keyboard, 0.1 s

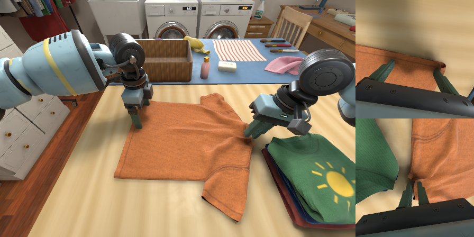R 219 343 250, -25 97 2, -96 -25 8, 15. L -122 359 346, 0 100 0, 8 0 100, 100. Base. Camera 1173, 0 74 67, 100 0 0

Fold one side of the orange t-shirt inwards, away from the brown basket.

R> d3 r3 w2 l1 z4
